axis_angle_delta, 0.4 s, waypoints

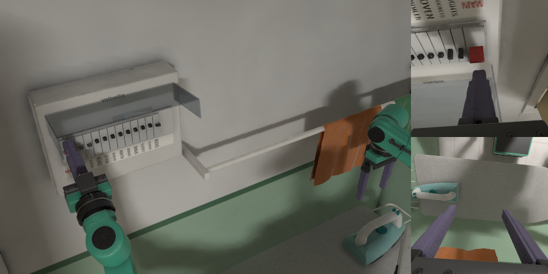R 458 -339 1318, 0 0 -100, 0 100 0, 80. L 655 398 1609, 94 0 34, 1 100 0, 0. Camera -91 497 2100, 72 -40 -56, -49 -87 -1

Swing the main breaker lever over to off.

right position: -0.1 -0.1 0.0; rotation: 1.00 -0.03 0.05 0.1
left position: 1.2 0.0 -2.2; rotation: -0.35 -0.44 0.83 0.2
